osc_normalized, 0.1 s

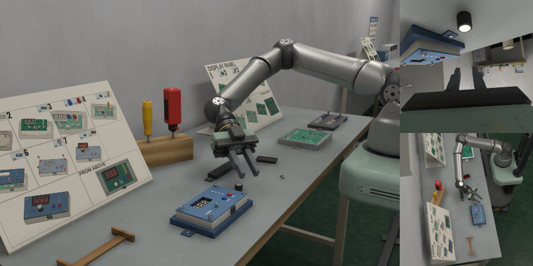R 301 364 77, -71 52 -47, -59 -81 1, 26. Base. Camera -90 1128 422, 55 -79 -28, -82 -57 0

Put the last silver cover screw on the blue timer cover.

[0.001, -0.149, -0.010, -0.009, -0.023, -0.025, 0.53, 0.000, 0.000, 0.000]
